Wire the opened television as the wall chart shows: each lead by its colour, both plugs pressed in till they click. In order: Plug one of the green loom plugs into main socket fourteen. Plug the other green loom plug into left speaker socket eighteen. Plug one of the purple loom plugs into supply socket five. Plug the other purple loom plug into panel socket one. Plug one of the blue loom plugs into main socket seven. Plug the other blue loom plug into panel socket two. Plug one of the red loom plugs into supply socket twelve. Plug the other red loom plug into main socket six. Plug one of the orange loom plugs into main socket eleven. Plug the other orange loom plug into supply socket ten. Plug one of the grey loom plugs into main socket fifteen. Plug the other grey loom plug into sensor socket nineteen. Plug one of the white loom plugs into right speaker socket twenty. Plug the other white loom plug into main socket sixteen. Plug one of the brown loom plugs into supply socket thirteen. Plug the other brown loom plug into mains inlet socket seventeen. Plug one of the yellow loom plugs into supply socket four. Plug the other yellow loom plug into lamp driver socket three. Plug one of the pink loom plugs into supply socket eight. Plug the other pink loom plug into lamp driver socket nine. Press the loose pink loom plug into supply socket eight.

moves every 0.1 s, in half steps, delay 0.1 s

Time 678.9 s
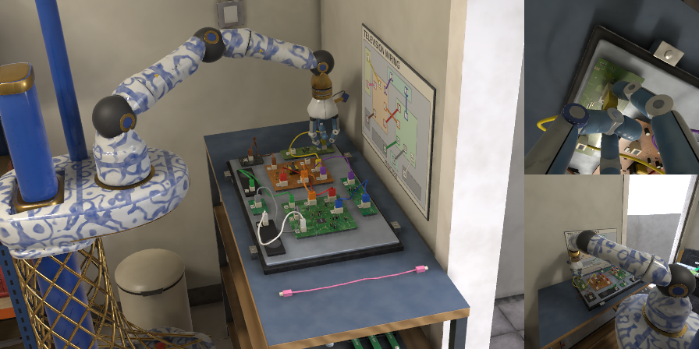C529 R527754740500600502513502401019t500526609i513502650m487504650e450668727

hold
hold
Rt500500499m510499496
hold
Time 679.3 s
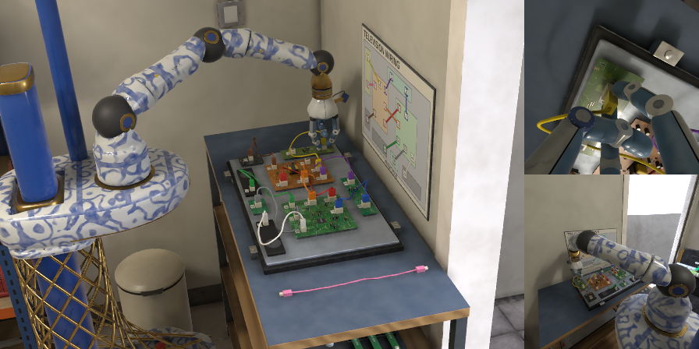C529 R527754740500600502513502401021t500528603i513502650m487504650e450668727

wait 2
Ri508505499m491505500
Rm492505499
Ri508505499m492505499
Ri510506500m492505500
